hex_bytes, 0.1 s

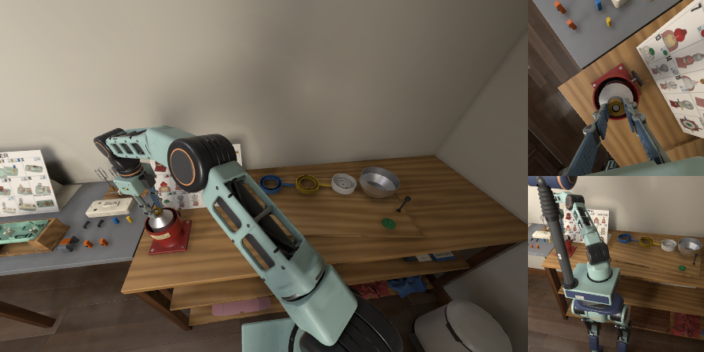R -403 562 442, 0 100 0, 18 0 98, 32. Base. Camera 761, 0 67 74, 100 0 0

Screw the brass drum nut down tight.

8008008007FE7FF5ACA7E800800800
